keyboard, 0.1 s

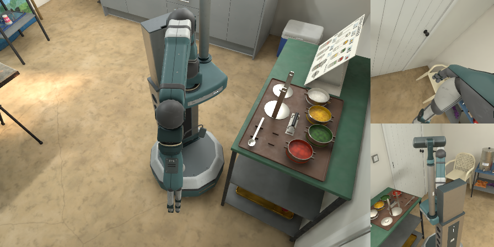R -50 698 295, -1 100 0, -6 0 -100, 96, tips 15 -12 123, 21 106 124, 4 106 125. Base. Camera 1841, -3 79 61, 100 4 0

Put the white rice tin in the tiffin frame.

B 0 0 0.4
